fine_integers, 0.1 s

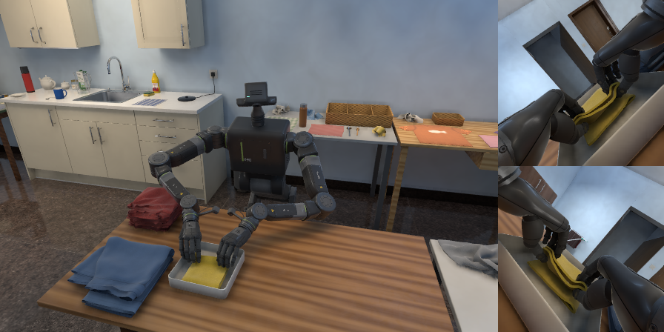R 688 -66 38, 49 23 -84, 76 35 54, 1, tips 17 38 124, 22 56 126, 4 53 124, -13 51 122, -28 53 109. L 683 34 39, 52 -18 -84, -80 27 -54, 2, tips 16 -40 123, 21 -58 125, 4 -57 124, -12 -54 122, -28 -56 109. Base. Camera 1534 395 843, -87 -26 -42, -28 96 -2
68828,-6568,3838,14804,23239,6886,136,1673,3805,12394,2187,5579,12600,422,5302,12412,-1284,5115,12162,-2798,5311,10945,68279,3448,3889,-15941,22192,-6595,249,1621,-3956,12324,2114,-5756,12548,406,-5654,12443,-1227,-5418,12182,-2804,-5635,10885,0,0,0

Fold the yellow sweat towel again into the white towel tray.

69073,-6488,4186,14868,23355,6675,1278,1473,3005,12394,2087,6379,12500,422,6402,12512,-1284,6315,12162,-2798,6411,10945,68492,3414,4138,-16014,22319,-6357,1461,1521,-2956,12424,2114,-6356,12548,406,-6354,12543,-1227,-6218,12182,-2804,-6435,10885,1,11,1
